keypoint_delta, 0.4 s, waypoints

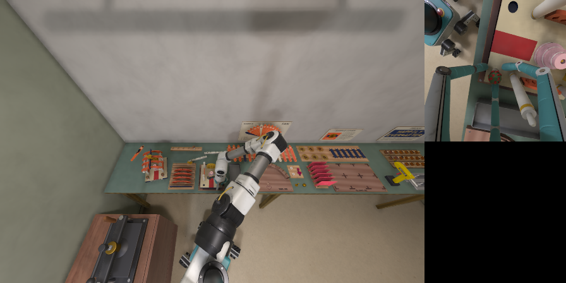R 48 1115 398, -3 100 -3, 28 4 96, 33, tips 0 -23 199, 19 11 199, -20 11 198. Base. Head -59 53. Camera 1150, 0 80 60, 100 0 0

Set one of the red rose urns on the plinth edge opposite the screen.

R500499500498499492503499506t500498500i503502501m496502502 B500500500 E501500
